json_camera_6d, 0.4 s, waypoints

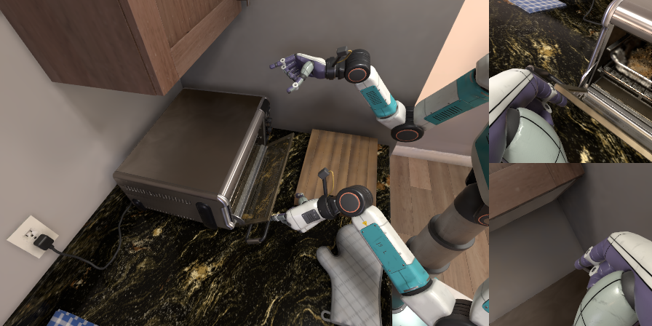R 113 -264 800, -85 52 8, -43 -77 47, 65, tips 15 -10 122, 16 103 119, 6 36 87, -9 31 79, -18 32 71. L 123 136 791, -29 -2 96, 78 -59 22, 64, tips 15 10 122, 17 -102 119, 6 -36 87, -9 -31 78, -18 -32 70. Camera 792, -9 -66 -74
{"right": {"position": [0.113, -0.264, 0.800], "rotation": [-0.304, -0.364, -0.880, -0.434, -0.770, 0.468], "gripper": 0.065, "thumb": [0.015, -0.010, 0.122], "index": [0.016, 0.103, 0.119], "middle": [0.006, 0.036, 0.087], "ring": [-0.009, 0.031, 0.079], "little": [-0.018, 0.032, 0.071]}, "left": {"position": [0.123, 0.136, 0.791], "rotation": [-0.555, -0.811, -0.187, 0.780, -0.585, 0.223], "gripper": 0.064, "thumb": [0.015, 0.010, 0.122], "index": [0.017, -0.102, 0.119], "middle": [0.006, -0.036, 0.087], "ring": [-0.009, -0.031, 0.078], "little": [-0.018, -0.032, 0.070]}}

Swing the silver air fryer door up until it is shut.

{"right": {"position": [0.110, -0.267, 0.793], "rotation": [-0.292, -0.364, -0.885, -0.439, -0.771, 0.462], "gripper": 0.065, "thumb": [0.015, -0.010, 0.122], "index": [0.016, 0.103, 0.119], "middle": [0.007, 0.036, 0.087], "ring": [-0.009, 0.031, 0.078], "little": [-0.018, 0.032, 0.071]}, "left": {"position": [0.123, 0.134, 0.793], "rotation": [-0.553, -0.813, -0.183, 0.781, -0.582, 0.225], "gripper": 0.067, "thumb": [0.015, 0.010, 0.122], "index": [0.016, -0.108, 0.116], "middle": [0.007, -0.036, 0.087], "ring": [-0.009, -0.031, 0.078], "little": [-0.018, -0.032, 0.070]}}
